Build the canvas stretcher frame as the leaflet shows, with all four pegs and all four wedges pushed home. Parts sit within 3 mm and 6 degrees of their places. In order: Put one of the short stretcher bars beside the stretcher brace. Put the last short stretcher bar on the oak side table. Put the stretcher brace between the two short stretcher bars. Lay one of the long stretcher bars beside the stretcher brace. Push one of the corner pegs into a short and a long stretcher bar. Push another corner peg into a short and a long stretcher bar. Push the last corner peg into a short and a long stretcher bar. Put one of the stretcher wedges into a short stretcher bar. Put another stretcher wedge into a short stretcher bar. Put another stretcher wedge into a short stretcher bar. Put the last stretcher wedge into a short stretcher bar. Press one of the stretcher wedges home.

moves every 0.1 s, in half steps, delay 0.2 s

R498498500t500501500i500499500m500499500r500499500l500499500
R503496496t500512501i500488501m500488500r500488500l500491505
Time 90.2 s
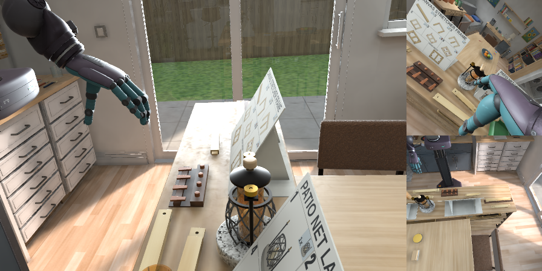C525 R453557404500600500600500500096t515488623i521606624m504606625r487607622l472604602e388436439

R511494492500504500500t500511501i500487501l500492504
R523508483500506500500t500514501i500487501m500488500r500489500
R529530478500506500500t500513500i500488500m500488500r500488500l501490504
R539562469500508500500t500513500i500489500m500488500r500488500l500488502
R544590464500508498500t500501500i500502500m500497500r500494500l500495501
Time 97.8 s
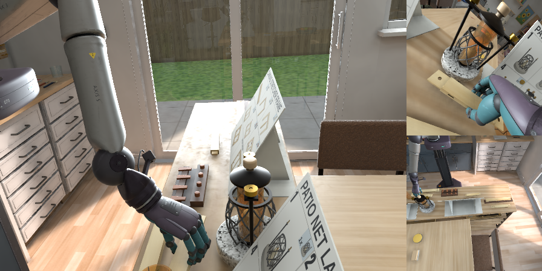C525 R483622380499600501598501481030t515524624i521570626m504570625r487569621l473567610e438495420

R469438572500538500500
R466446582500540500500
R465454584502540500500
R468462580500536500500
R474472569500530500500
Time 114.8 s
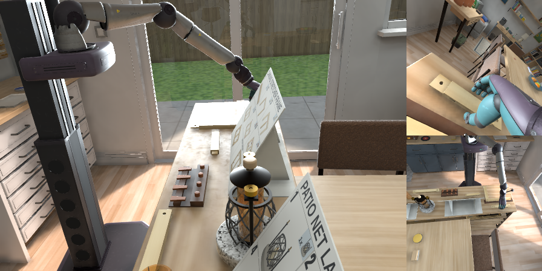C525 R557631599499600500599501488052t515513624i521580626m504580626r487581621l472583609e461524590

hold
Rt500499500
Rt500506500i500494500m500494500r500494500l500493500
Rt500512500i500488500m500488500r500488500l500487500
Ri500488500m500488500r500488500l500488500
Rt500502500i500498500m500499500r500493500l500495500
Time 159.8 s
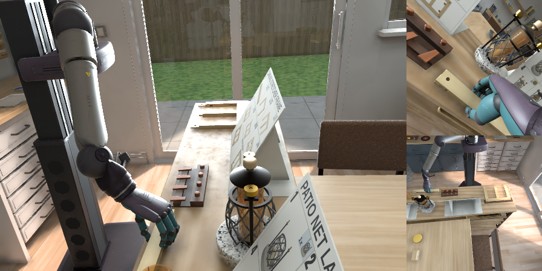C525 R464633401499599490600500491030t516525624i521570626m504570625r488569622l473567609e418518463

R498472502
R500466502
R500466502
R498474502t500526491
R498484502
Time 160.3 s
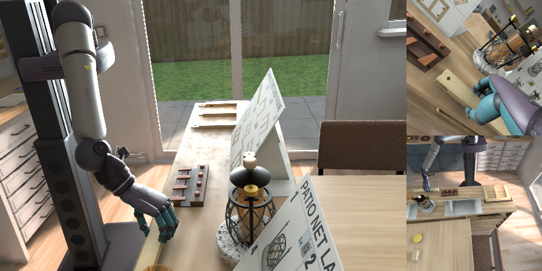C525 R464629401499599490600500491030t516525624i521570626m504570625r488569622l473567609e419514464

hold
hold
hold
R499478508500498500500
R498458516500494500500
R495446532498482500500
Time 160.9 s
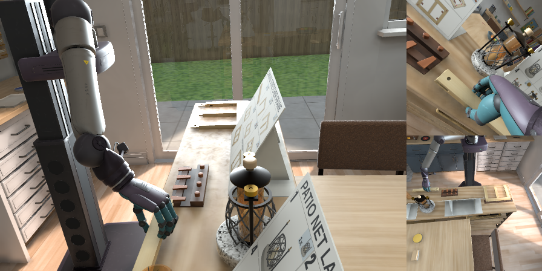C525 R464626401499599490600500491030t516525624i521570626m504570625r488569622l473567609e419511464

R493448549498472500500e487438504
R492454568500460500500
R492460582500454500500t499526492r500495499
R495466592500452500500
R496472598500450500500
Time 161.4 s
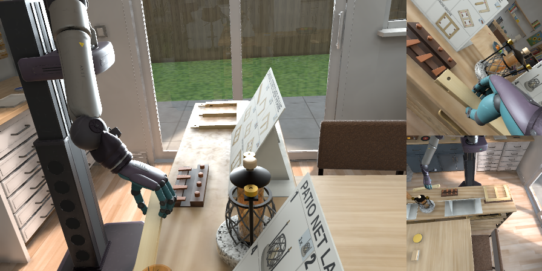C525 R464617409501599489600500508030t516525624i521570626m504570625r488569622l473567609e418501465

R495478600500450500500
R497482601500450500500e502460514
R497484603500450500500
R499484605500450498500
R499486605500450498500
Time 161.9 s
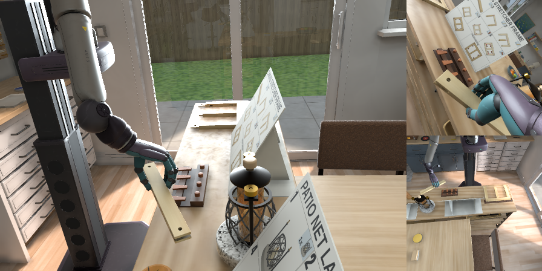C525 R463612429505599489591500542031t515524624i521569625m504570625r488569622l473567609e418490468

R500486607500452500500
R502488607500452500500e521470523
R502488607500452500500e519472523
R502490607500450500500e521476523
R503490606500450500500
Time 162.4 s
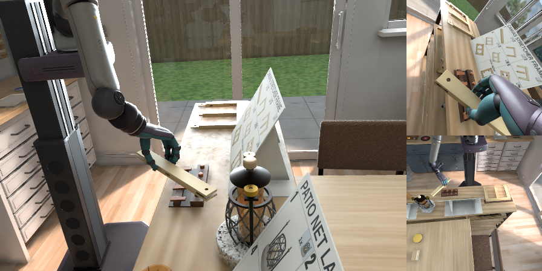C525 R464610451509599491570500571031t515524624i521569625m504570625r488569622l473567609e421483472

R502490607500450500500
R504490608500452500500
R504490610500452500500e532480531
R504492610502452500500
R504492608502450498500
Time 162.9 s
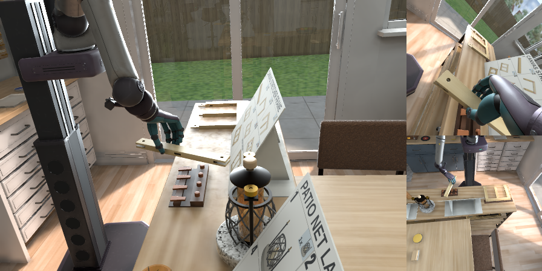C525 R465608473511599495541500591031t515524624i521569625m504570625r488569622l473567609e427477478

R504492608500450498500
R504492608500450498500e553484554
R504492608500450500500e557484563
R504492608500450500500e559486567
R506494608500452500500e562488576
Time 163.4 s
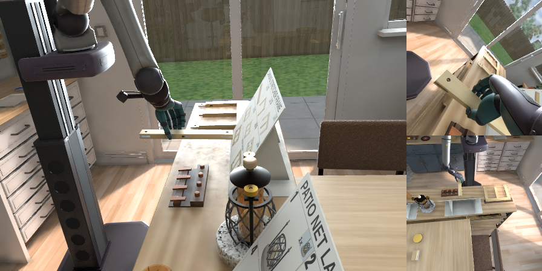C525 R467607496513599499506500600031t515524624i521569625m504570625r488569622l473567609e435474486

R506494608500452500500e559490577
R506496608500452500500e560492586
R506496608502450498500e557494591
R506496608502450498500
R504498608502450498500e550500600
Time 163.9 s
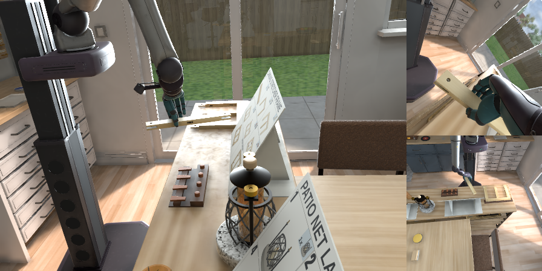C525 R468606518512599504471500596031t515524624i521569625m504570625r488569622l473567609e447471501

R507500606500452500500e545502606
R507502606500452500500e542504613
R507502606500452500500e536508612
R505504606500450498500e530510612
R505506606502450498500t501527492m501493498r500494498e525514617
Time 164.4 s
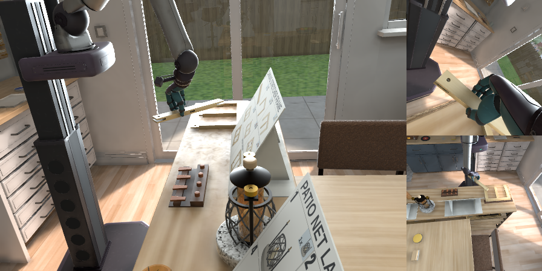C525 R470606541511599509439499579031t515524624i521569625m504570625r488569622l473567609e458471522

R505508604502450498500e519518620
R507512602502452500500e514524625
R505516602500452500500e508530623
R506522600500452500500e502536624
R504528598500452498500e499542619
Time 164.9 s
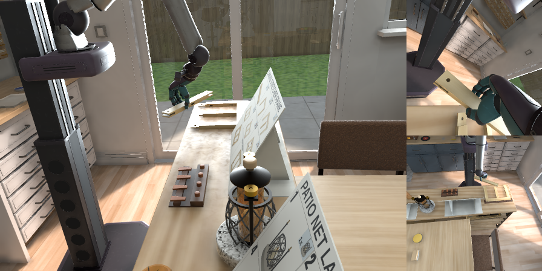C525 R472608563507599513415499553031t515524624i521569625m505570625r487569622l473567609e463474547

R504534594502450498500e492550622
R503542587502450498500e492560612
R503554579502454500500e488572607
R503570565500462500500e493582586
R500580553500470498500e495592576
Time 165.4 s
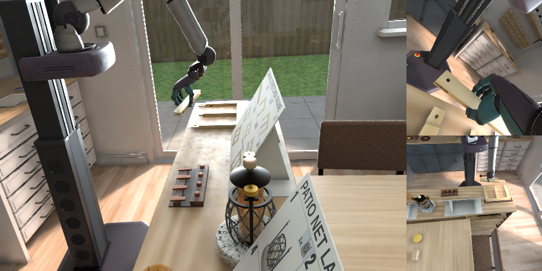C525 R473615583502599515402499520031t515524624i521569625m505570625r487569622l473567609e462483572

R499578534500482498500e496584556
R499564518e499570536
R499540506
hold
hold
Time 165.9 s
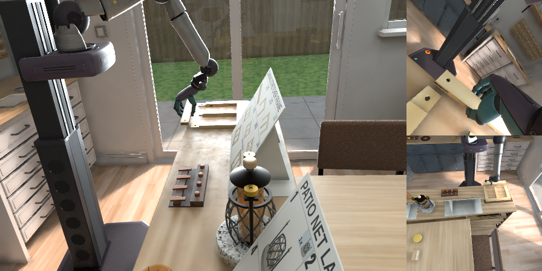C525 R473630592500599515400499503031t515524624i521569625m505570625r487569622l473567609e461500587

hold
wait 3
R497498495
hold
hold
hold
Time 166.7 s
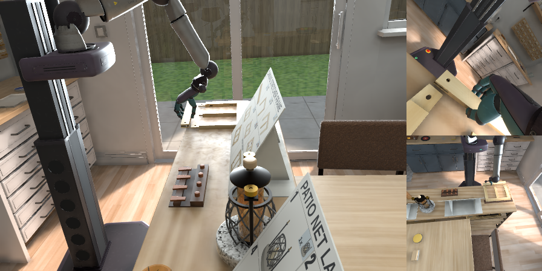C525 R473632592500599515400500503031t515524624i521569625m505570625r487569622l473567609e461502588

hold
R498498498
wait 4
R498500498
R501504496502502498500t502527492m500493498
R503508494502504498500
R507508495
R509506495
R508502497
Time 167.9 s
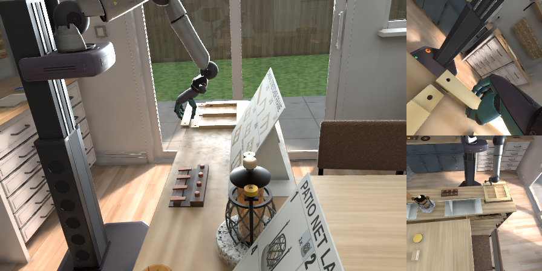C525 R473632592501599516400500504031t515524624i521569625m504569626r487569622l473567609e462502587

R507500497
R507500497
R507500495
R505500493
R503500490
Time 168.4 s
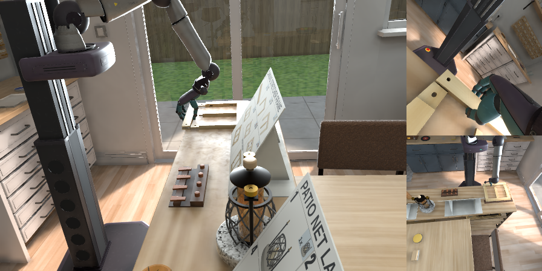C525 R475633591501599516400500505031t516524624i521569625m504569626r487569621l473567609e462504587

R503500490
R505500493
R505500497500502500500
R505500497
R506498499500504500500
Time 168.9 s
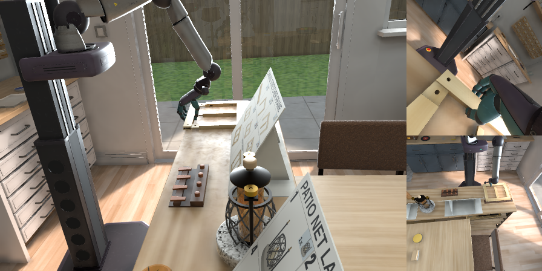C525 R477633590501599516400500505031t515524624i521569625m504569626r487569621l473567609e463504586

R508498499
R508498499500504500500
R508498499t500526492m500494498
R508498497
R510500497
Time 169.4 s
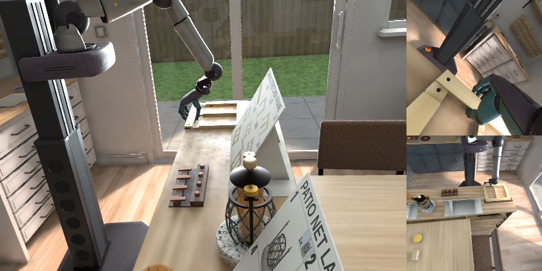C525 R478633590501599515400500507031t516524625i521569625m504569626r487569621l473567609e463505585

R510500497
R510498497
R512498498
R515498496
R512498498
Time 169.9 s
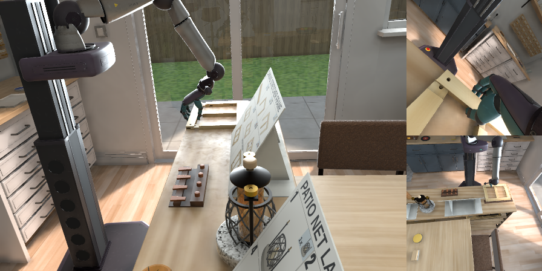C525 R480633590501599515400500508031t515524624i521569626m504570626r487569621l473567609e463506585

R512498498
R512498498
R512500498
R512500498
hold
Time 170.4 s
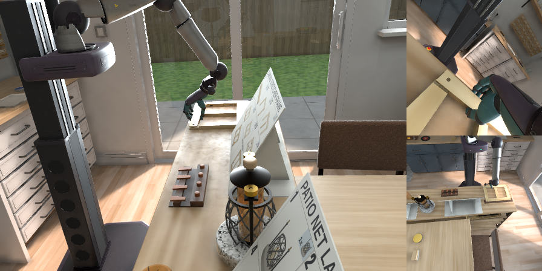C525 R484633590501599515400500508031t515524624i521569626m504570626r487569621l473567609e464507584

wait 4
R502498498t499518495i500490497m500496498r501497499
Rt500504500i500498500m500499500r500499500
Rt500498500i500501500m500501500r500501500l500502500
R500496498t500496500i500503500m500503500r500503500l500504500
Rt500493500i500506500m500506500r500506500l500509500
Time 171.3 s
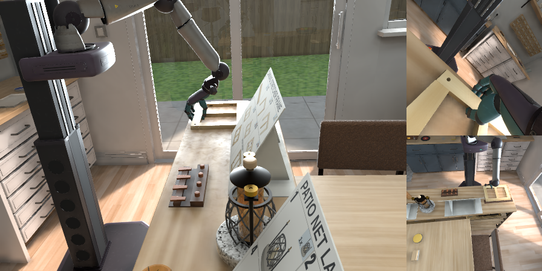C525 R485633590501599515400500508032t515524625i521571626m504571626r487570622l473567609e464508584

Rt500489499i500511499m500511499r500508500l500515500
R498498498t500492500i500509500m500508500r500508500
Rt500496500i500504500m500503500
Ri500499500
R498496498
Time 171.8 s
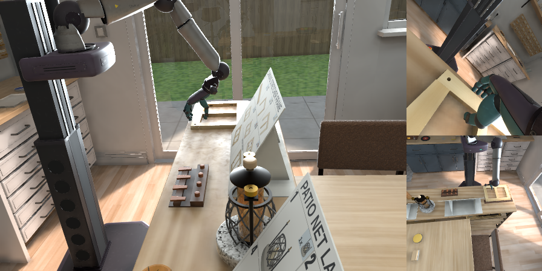C525 R485633590501599515400500508054t515513624i521582625m504581625r487580622l473582610e464508584

R498494498
R498486498
R498480498
R498472500
R496464499
R498462500
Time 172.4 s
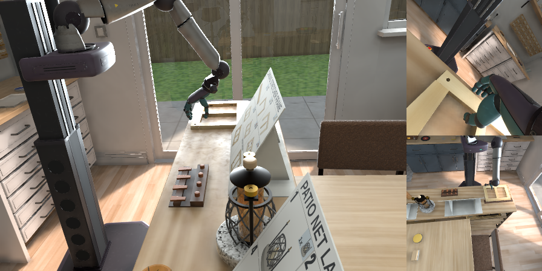C525 R486631590501599516400500508053t515513625i521580625m504580626r487581622l473583610e464507584

R498466498
R498476498
hold
hold
hold
